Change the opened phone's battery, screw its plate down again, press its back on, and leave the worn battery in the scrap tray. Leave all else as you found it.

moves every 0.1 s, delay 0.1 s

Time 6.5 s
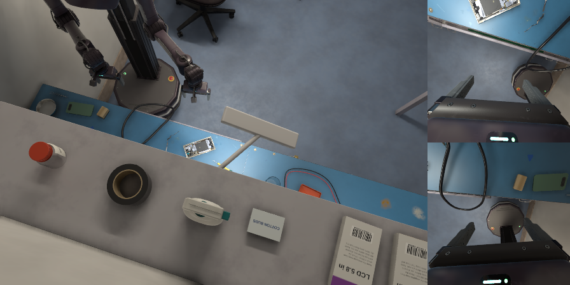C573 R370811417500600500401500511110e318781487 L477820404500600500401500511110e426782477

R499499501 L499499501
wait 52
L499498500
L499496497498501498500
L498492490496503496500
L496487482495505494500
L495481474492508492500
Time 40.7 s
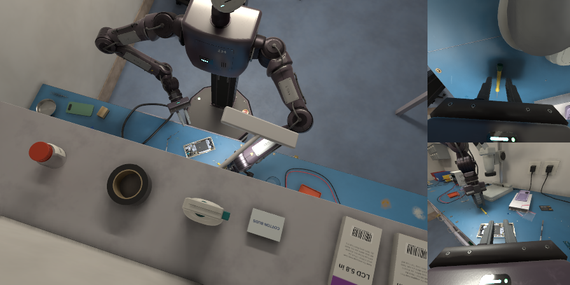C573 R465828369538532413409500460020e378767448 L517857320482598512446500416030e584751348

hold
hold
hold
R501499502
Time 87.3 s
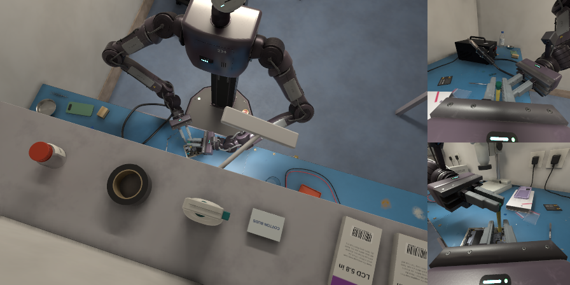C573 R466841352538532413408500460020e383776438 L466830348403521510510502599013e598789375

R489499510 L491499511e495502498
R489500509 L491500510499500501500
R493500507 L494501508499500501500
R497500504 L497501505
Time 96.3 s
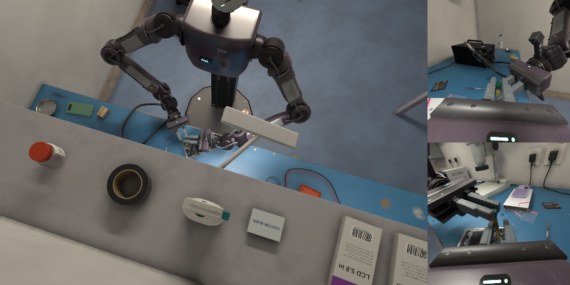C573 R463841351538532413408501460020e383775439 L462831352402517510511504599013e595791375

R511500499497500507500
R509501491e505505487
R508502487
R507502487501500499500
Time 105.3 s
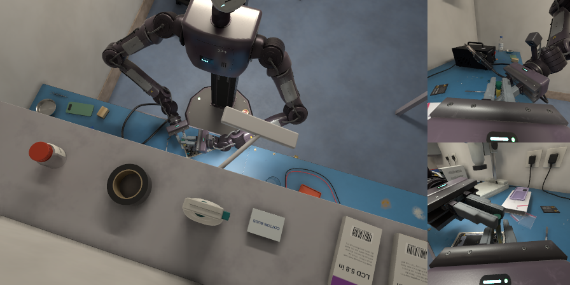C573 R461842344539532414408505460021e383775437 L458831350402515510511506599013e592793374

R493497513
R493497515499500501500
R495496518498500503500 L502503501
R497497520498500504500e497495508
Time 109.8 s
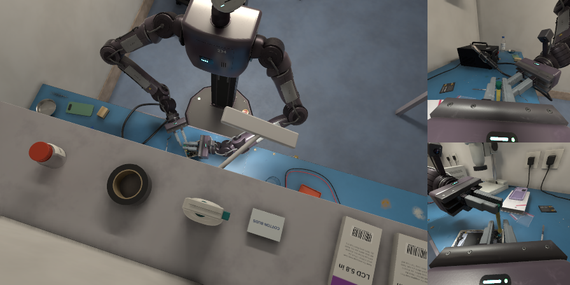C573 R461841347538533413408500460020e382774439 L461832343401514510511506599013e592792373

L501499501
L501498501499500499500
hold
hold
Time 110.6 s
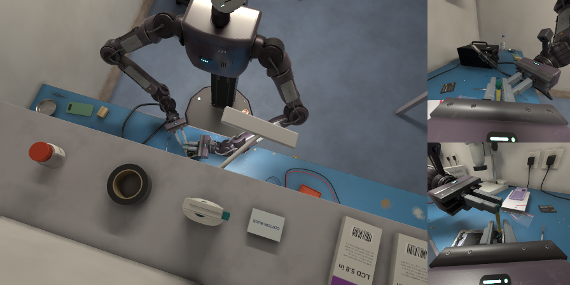C573 R461841347538533413408500460020e382774439 L461832343402515510511507599013e592791372

L501500501
hold
hold
hold
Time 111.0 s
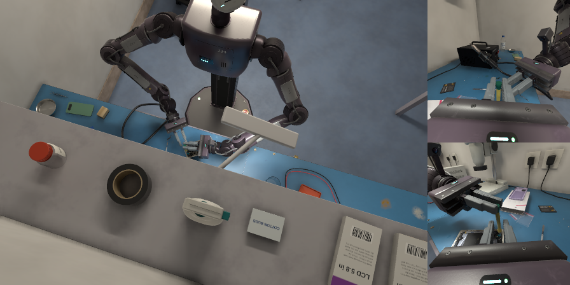C573 R461841347538533413408500460020e382774439 L461832343402515510511507599013e592791373

hold
hold
hold
R503500496 L501503501
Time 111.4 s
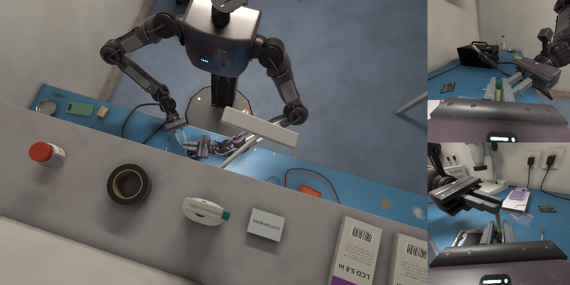C573 R461841347538533413408500460020e382774439 L461832343402515510511507599013e592791373

R505501493499500501500 L501506501
R508501492498500503500 L501507501
R511501492498500504500 L501508501
R514502486499500503500
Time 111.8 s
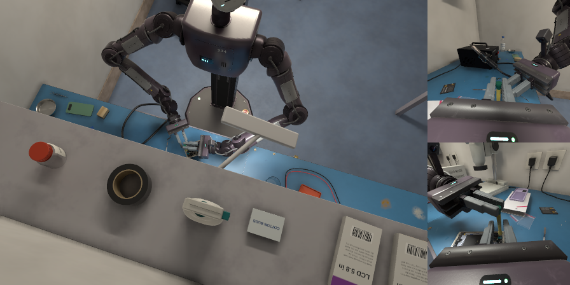C573 R464841343537532413408496460021e385777435 L461832343401514510511508599013e592792373

R517503480e511509478
R520504476
R518505477
R505505484503499495500 L499507502
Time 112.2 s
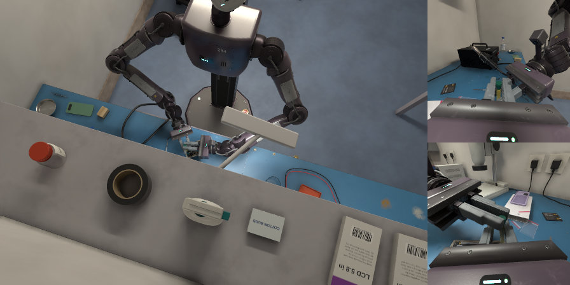C573 R469842333536532412408495461022e389781427 L462832343401513510511508599013e592792373

R491503492505499491500
R483499506503500493500 L499506502
R485495521
R486495528
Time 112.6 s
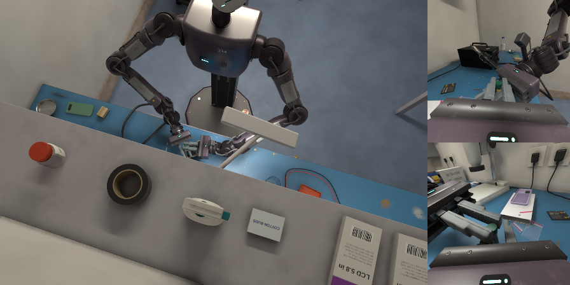C573 R465843335539532414408505460021e386778431 L461831343401514509511508599013e592792373

R489495527499500501500
R498497519498500505500 L502506501
R508499509496500509500
R514501493497500507500e508508485
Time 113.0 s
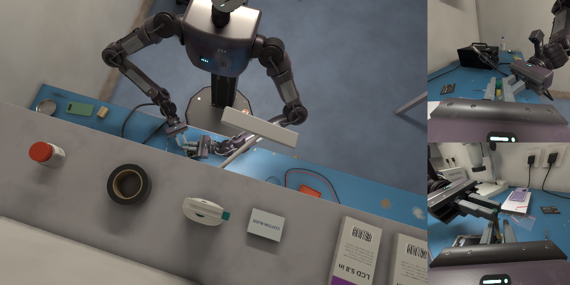C573 R463841343538532413408499460020e385777436 L461831343401514510511508599013e591792373

R514503479
R514504473
R513504475501499499500
R503502483502499495500
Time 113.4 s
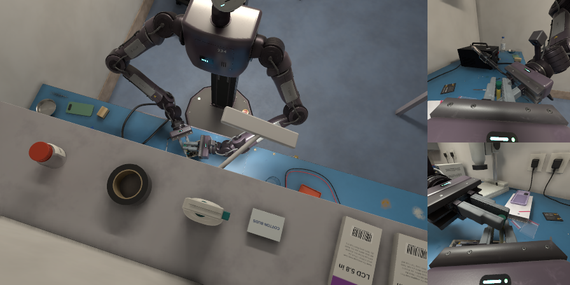C573 R468843334536532412408495460021e389781427 L461831343401514510511508599013e592792373

R493500493504500491500
R488498504503501493500
R490497513 L501506503
R492498516
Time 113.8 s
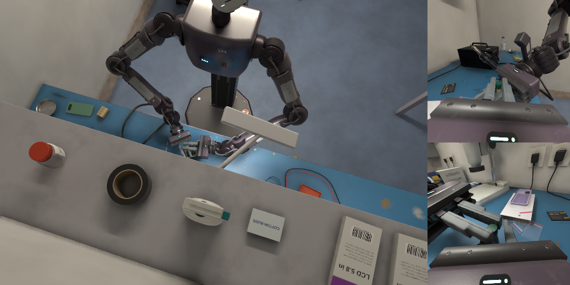C573 R466843332539532414408505460021e387779430 L461831343401514509511508599013e592792373

R492497514
R493497513
R493497512
R493497512
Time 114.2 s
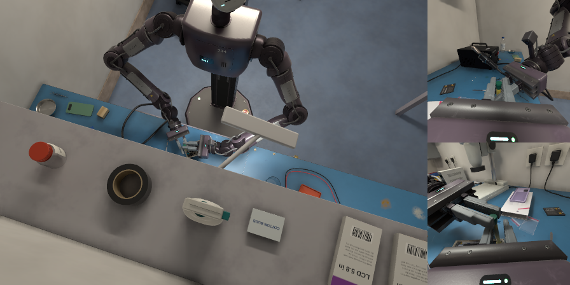C573 R463842339539532414408505460021e385777434 L461831343401514510511508599013e591792373

R495498512499500501500e496494505 L503506501
R502499510498500505500 L503506501
R510499506496500509500 L503505501
R512500499 L502505501
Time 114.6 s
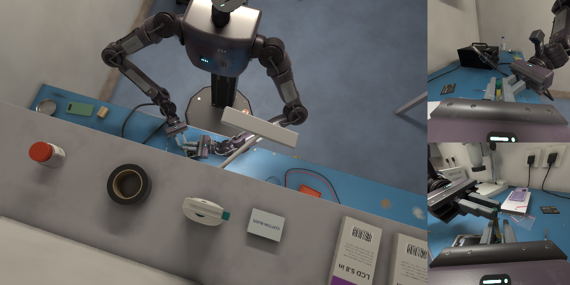C573 R463841342537532413408499460020e384777435 L461831343401514510511508599013e592792373

R509502491499500502500
R508502487
R506502488
R499501491503499495500
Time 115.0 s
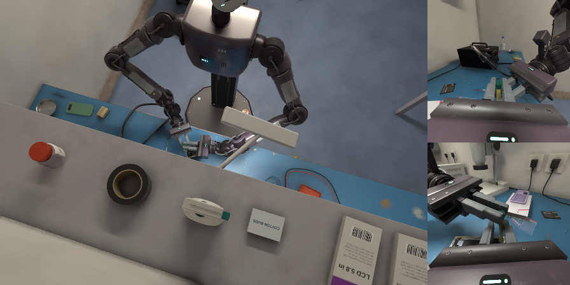C573 R466842338536532412408495460020e387779432 L461831343401514510511507599013e592792373

R492500494504499491500 L501504501
R489499502503500493500
R492498511
R493497514
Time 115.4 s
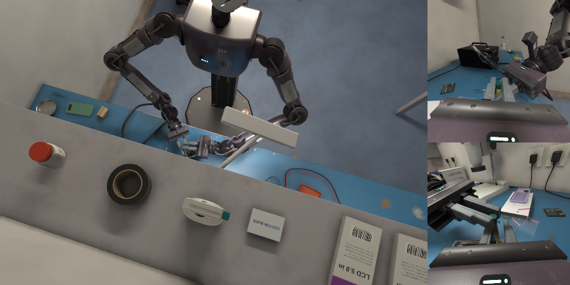C573 R463842338540532414409505460021e385777434 L461831343401514510511508599013e592792373

R494497515 L502503502
R495496518498500503500
R497496520498500505500 L501502501
R500498514499500503500
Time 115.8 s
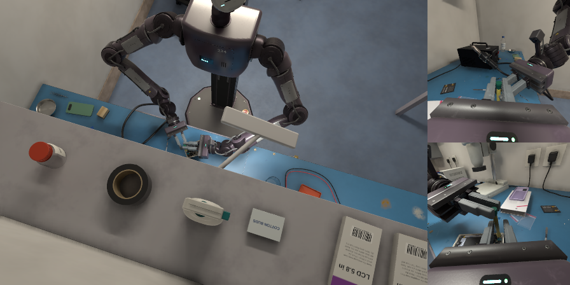C573 R461841346539533414409501460020e383775439 L461831343402515509511508599013e592791373

hold
hold
hold
hold
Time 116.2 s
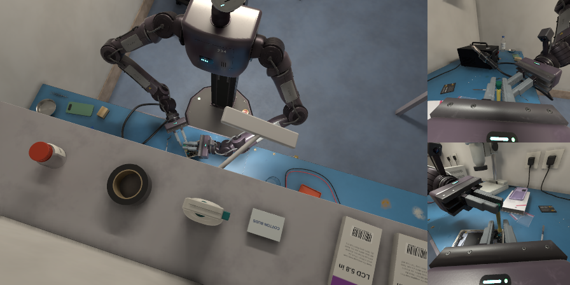C573 R461841347538533413408500460020e383775440 L461831343402515510511507599013e592791373

hold
hold
R500500501 L501501501
L500500501
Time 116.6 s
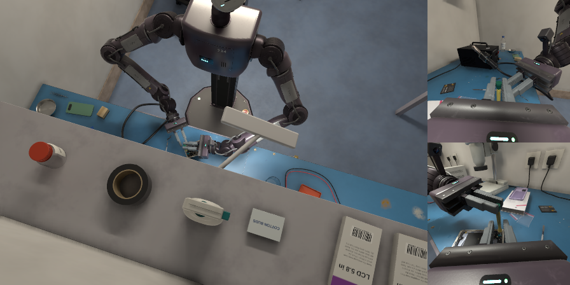C573 R461841347538532413409500460020e383775440 L461831343402515509511507599013e592791373

R501500502 L501500501
R502499503 L502500502
R503499503e500500496 L503500503
R503500503 L503499504
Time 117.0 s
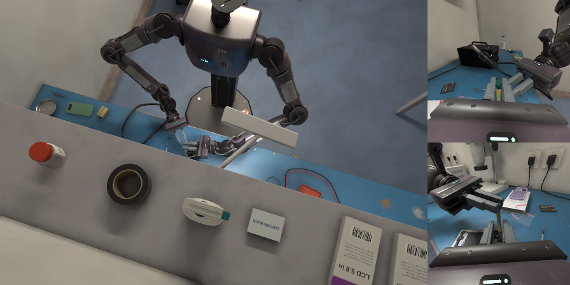C573 R461841347538533414409500460020e382775440 L461832344402516510511507599013e592791373

R503499503 L503497503
R504498504 L504495503
R504494505 L505491505499500501500
R505490505 L506487506
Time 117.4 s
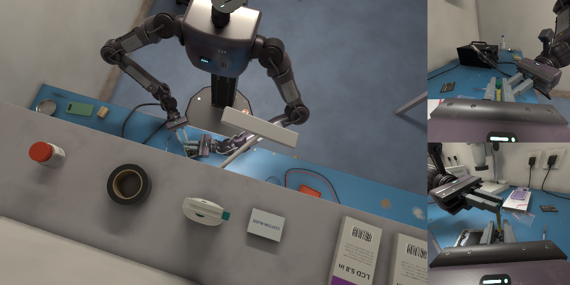C573 R463840349538533414408500460020e382775440 L463829345402515509511508599013e595791374

R504490504 L506489505500500502500
R503493503 L504492503
R502496502 L502496502
hold
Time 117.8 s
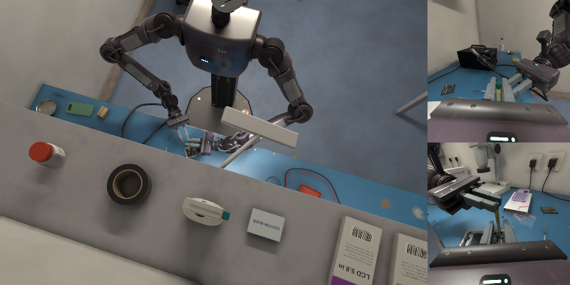C573 R464837350538533414408500460020e382774441 L464826346401514509511508599013e597789375

hold
hold
hold
hold
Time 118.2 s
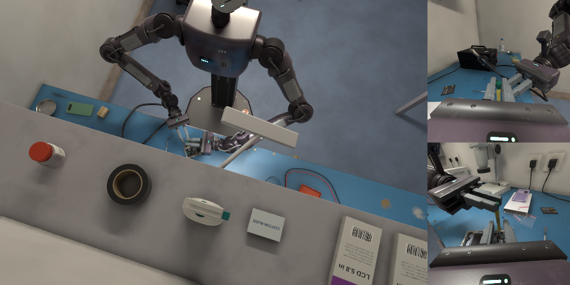C573 R464837350538533413408500460020e382774441 L465826346401514509511508599013e597789375

hold
hold
hold
hold
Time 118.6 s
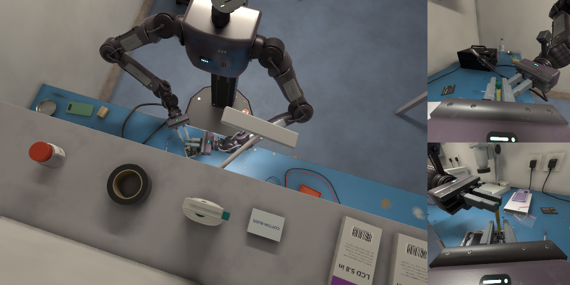C573 R464837350538533413408500460020e382774441 L465826346401514509511508599013e597789375

hold
hold
R500500501
R501505499
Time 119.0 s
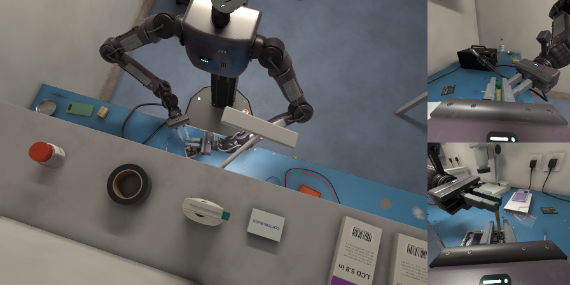C573 R464837350538532414409500460020e382774441 L465826346401514509511508599013e597789375

R502510497
R503512494
R504513492
R505508491
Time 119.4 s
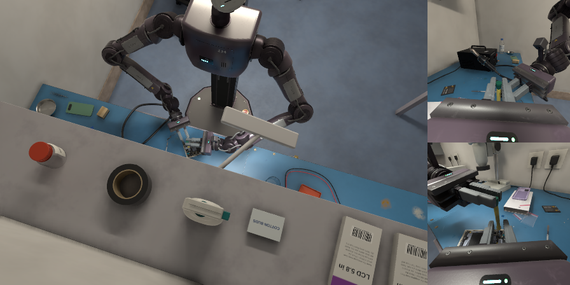C573 R465842347538532413409500460020e384778438 L465826346401514509511508599013e597789375

R506502490
R505500491
R503500493
hold
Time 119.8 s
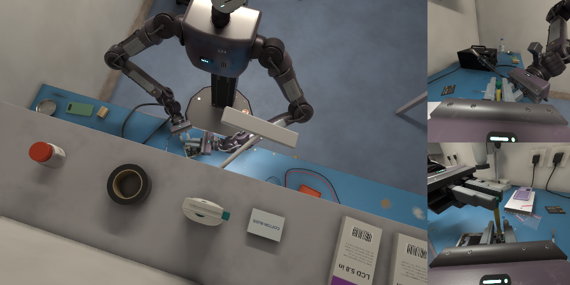C573 R467843343538533414408500460020e386779435 L465826346401514509511508599013e597789375

R501499500
hold
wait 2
R501499501500500500496
hold
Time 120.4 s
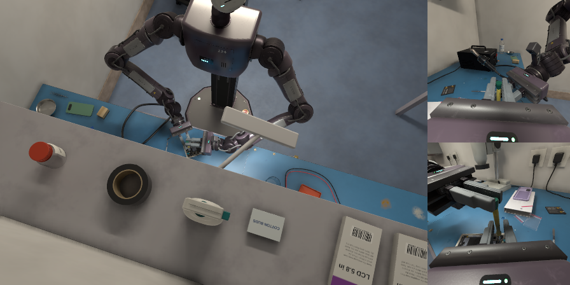C573 R467843343538533414408500460020e386779435 L465826346401514509511508599013e597789375

R500499501499500500496
hold
R500500501500500500496
hold
R500499500500500500496
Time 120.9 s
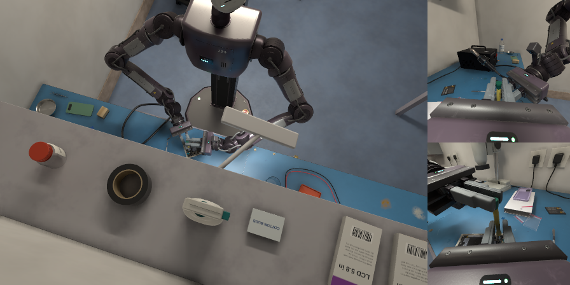C573 R467843343538532413408500460016e386780435 L465826346401514509511508599013e597789375

hold
R500499501500500501497
hold
R501499501500500500497
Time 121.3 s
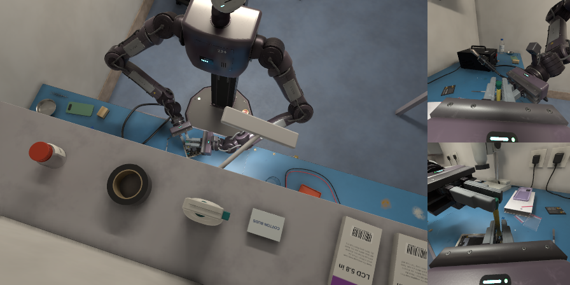C573 R467843343538533413409500460012e386779435 L464826346401513509511508599013e597789375

R501500501500500500497
R500499501500500500497
R500499501
hold
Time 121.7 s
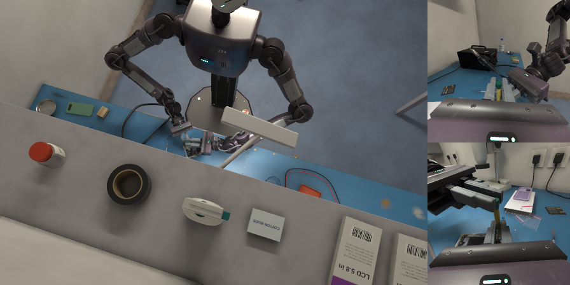C573 R467843343538533414409499460009e386779435 L464826346401514509511508599013e597789375

hold
hold
hold
L501499501499500500511
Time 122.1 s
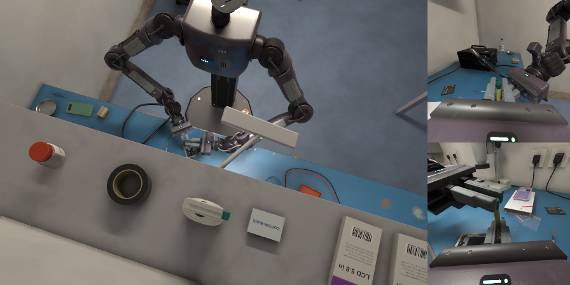C573 R467843343538533414409499460008e386779435 L464826346401514509511508599013e597789375

Le499497497
hold
hold
hold
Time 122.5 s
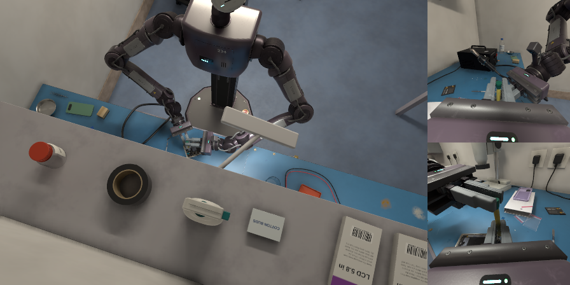C573 R467843343538533413409499460008e386779435 L465826346401514509511508599024e597789374

hold
L500500501
L499503501501500499500
L499507501503500497500
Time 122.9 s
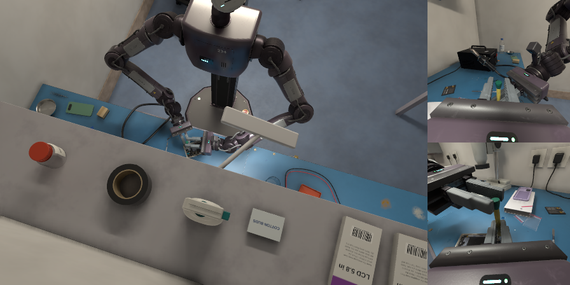C573 R467843343538533414409500460008e386779435 L464827346401514509511508599024e597789374

L499511501503500496500
L498513501503500495500
L498511501503500496500
L499508501503500497500
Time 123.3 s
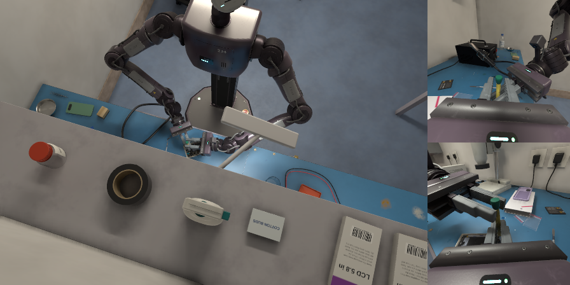C573 R467843343538533414409500460008e386779435 L464832346403520510511502599024e595790373

L500504501
hold
hold
hold
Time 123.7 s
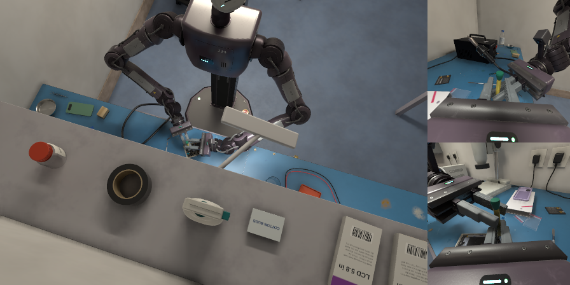C573 R467843343538533414409500460008e386779435 L463833346403521511511500599024e594790373

L501499501500500500476
hold
hold
hold
hold
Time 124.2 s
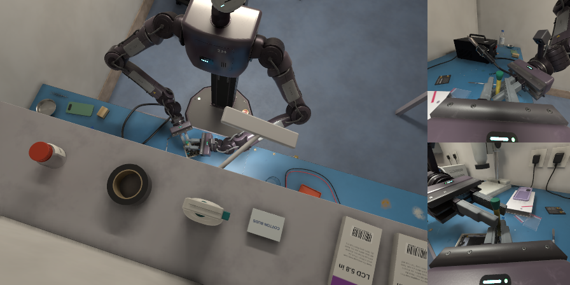C573 R467843343538533414409500460008e386779435 L464833346403521511511500599008e595790373

hold
hold
hold
hold
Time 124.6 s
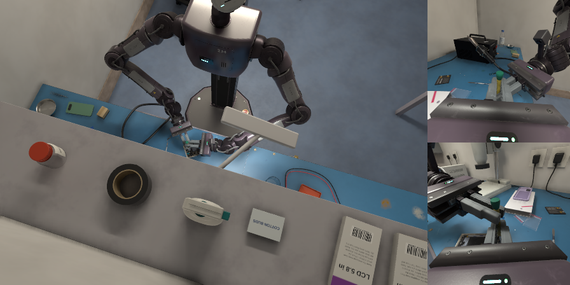C573 R467843343538533414409500460008e386779435 L464833346403521511511500599007e595790373

hold
R500499500500500500512
hold
hold
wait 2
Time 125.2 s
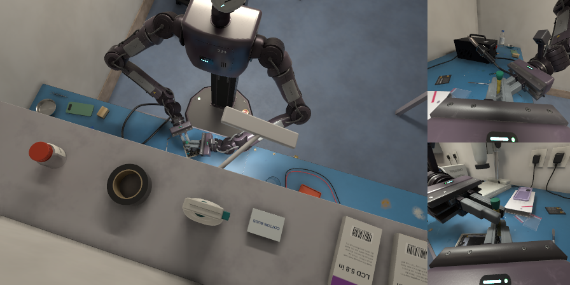C573 R467843343538533414409500460020e386779435 L464833346403521511511500599007e595790373

R501500501
R501500502
R499500505
R497499508
